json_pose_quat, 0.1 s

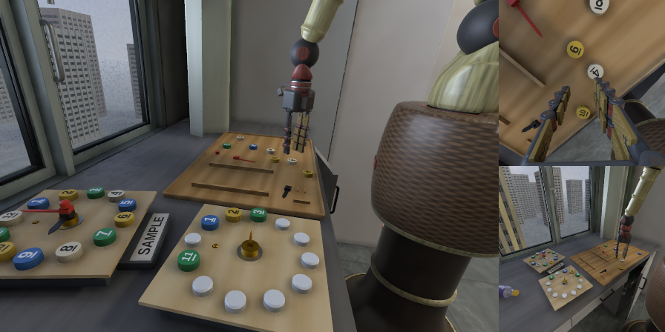R 456 58 81, 0 1 -100, -50 -86 -1, 40. Base. Camera 300 835 334, 33 -86 -39, -92 -38 5
{"arm": {"position": [0.456, 0.058, 0.081], "rotation": [0.003, -0.965, 0.261, 0.003], "gripper": 0.040}, "base": [0.000, 0.000, 0.000]}

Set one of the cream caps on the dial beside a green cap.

{"arm": {"position": [0.459, 0.027, 0.068], "rotation": [0.001, -0.977, 0.215, 0.000]}}
